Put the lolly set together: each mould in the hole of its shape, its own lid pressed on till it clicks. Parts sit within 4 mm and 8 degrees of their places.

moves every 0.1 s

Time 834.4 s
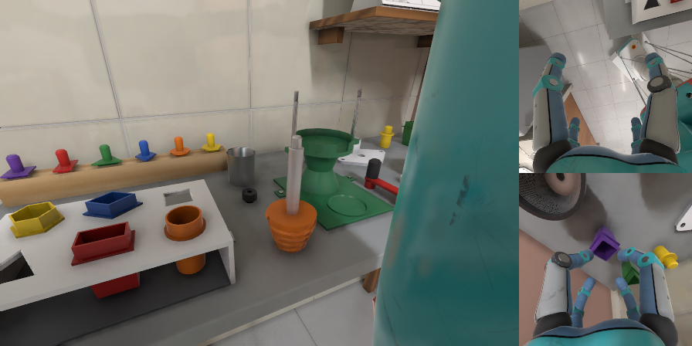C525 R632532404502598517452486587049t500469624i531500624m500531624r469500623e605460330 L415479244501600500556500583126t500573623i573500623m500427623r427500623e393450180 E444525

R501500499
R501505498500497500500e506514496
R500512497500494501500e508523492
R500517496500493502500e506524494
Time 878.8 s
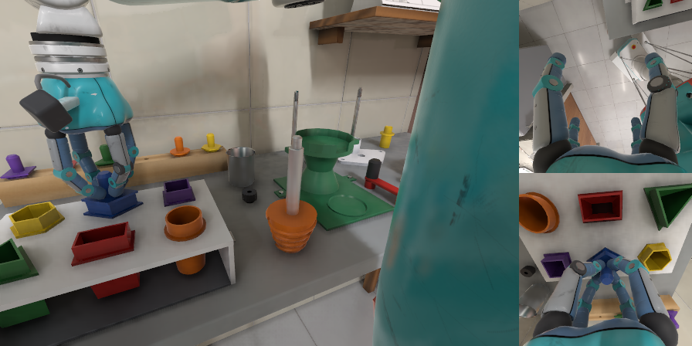C525 R455536317499600500411499545009t500490623i512500623m500513623r489500623e516470354 L415479244500600500556500583126t500573623i573500623m500427623r427500623e393449180 E444525

hold
Rm501464471
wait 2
R501505500
R501508500
R501511500
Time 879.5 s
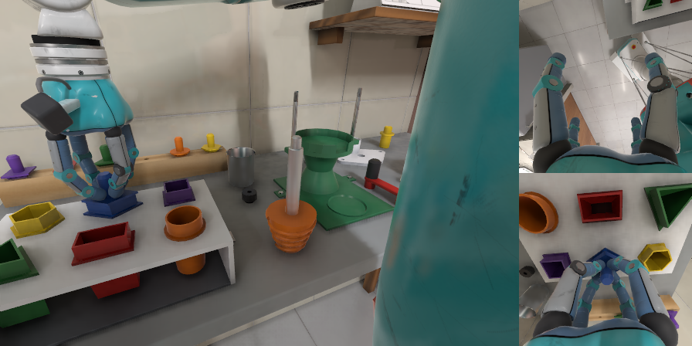C525 R455536317498600500411498545009t500490623i512500622m500513623r489500622e516470355 L415479244500600500556500583126t500573623i573500623m500427623r427500623e393449180 E444525

R501512499
R501513499500500499500
R501512500
R501506500
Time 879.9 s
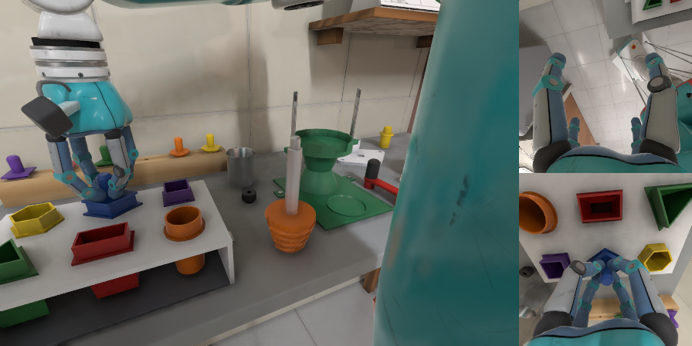C525 R454536318498600501411498545009t500490623i512500622m500512623r489500622e516471355 L415479244500600500556500583126t500573623i573500623m500427623r427500623e393449180 E444525

R501500500
R501495499
R501491499
R501491499
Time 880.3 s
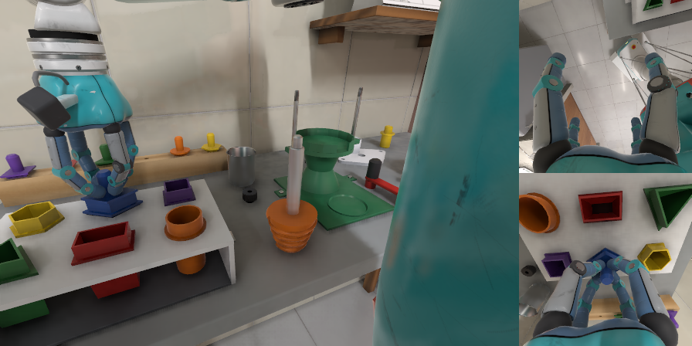C525 R455535317499600500411499545009t500490623i512500622m500513623r489500622e516469354 L415479244501600500556500583126t500573623i573500623m500427623r427500623e393449180 E444525

hold
hold
R500498500
hold
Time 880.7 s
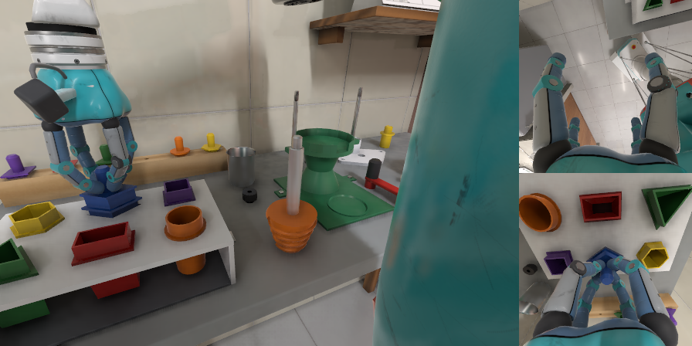C525 R455534317499600500411499545009t500490623i512500622m500513623r489500622e516469354 L415479244501600500556500583126t500573623i573500623m500427623r427500623e393449180 E444525

hold
hold
R501502499
R501505499
R501505500
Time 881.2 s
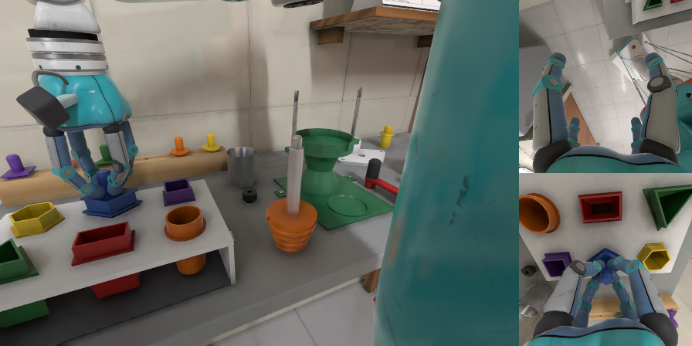C525 R455535317499600500411499545009t500490623i512500622m500513623r489500622e516470354 L415479244501600500556500583126t500573623i573500623m500427623r427500623e393449180 E444525

R501502500t500521487i473500481m500470480r527500481
Rt500507496i490500495m500489495r510500495
Rt500499500i501500500m500501500r499500500
Rt500498500i502500500m500502500r498500500
Rt500497499i503500499m500503499r498500499
Rt500497499i503500499m500503499r497500499
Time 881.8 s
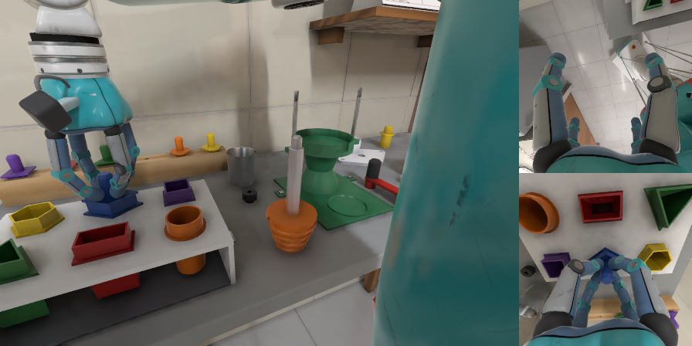C525 R455536317499600500411499545015t500487623i515500623m500515624r487500623e516470354 L415479244501600500556500583126t500573623i573500623m500427623r427500623e393449180 E444525

Rt500489500i510500500m500509500r490500500
Rt500491501i508500501m500508500
Rt500494500i505500501m500505500
hold
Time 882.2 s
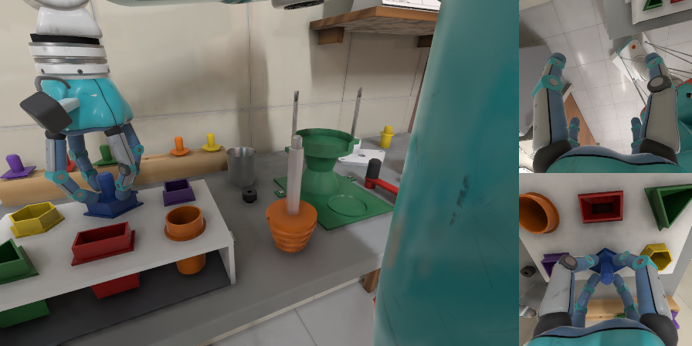C525 R455536317499600500411499545032t500477623i523500623m500523623r478500623e516470354 L415479244501600500556500583126t500573623i573500623m500427623r427500623e393449180 E444525

R500497500
R500488500
R501478501t500498500i502500500m500502500r498500500e503485501
R501472509
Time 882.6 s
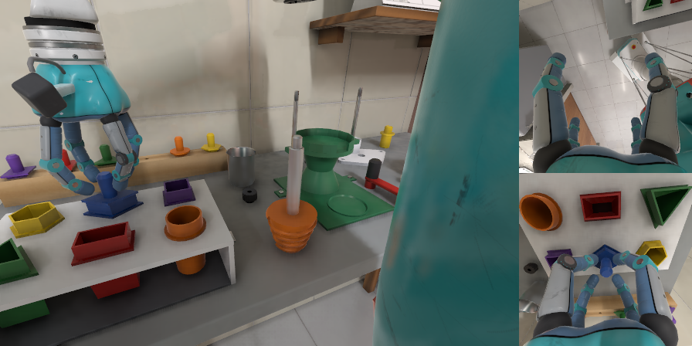C525 R455531318499600500411499545033t500477623i524500623m500523623r476500623e517467354 L415479244501600500556500583126t500573623i573500623m500427623r427500623e393449180 E444525

R502473520i501500500r499500500
R502483535
R503494547
R503500553
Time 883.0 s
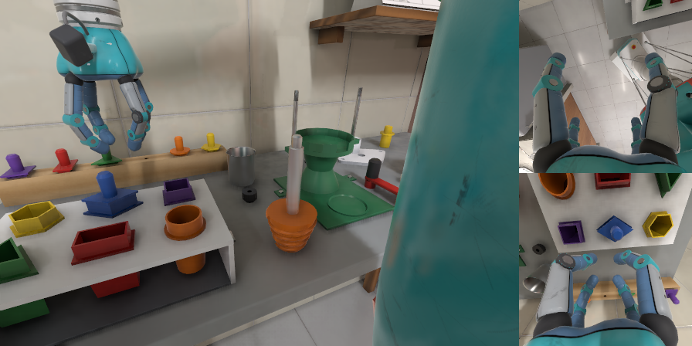C525 R456524332499600500411499545036t500475623i525500623m500525623r475500623e524464356 L415478244501600500556500583126t500573623i573500623m500427623r427500623e393449180 E444525

R503502554
R503503553
R503505552
R502506552500501499500
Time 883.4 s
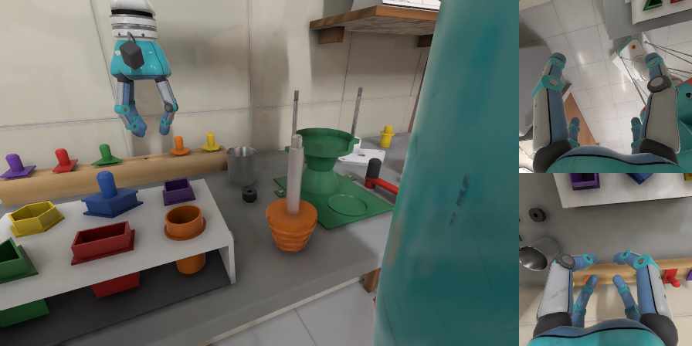C525 R457526355499600500411499545036t500475623i525500623m500525623r475500623e529466358 L415479244501600500556500583126t500573623i573500623m500427623r427500623e393449180 E444525

R502506551e498504500
R502506545e496503500
R502506538
R502506528
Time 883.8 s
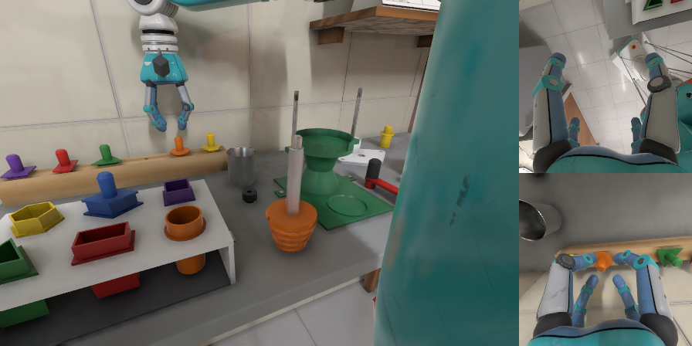C525 R458529373500600499411501546036t500475623i525500623m500525623r475500623e528468358 L415479244501600500556500583126t500573623i573500623m500427623r427500623e393449180 E444525

R501504518
R501502508
R501500502
hold
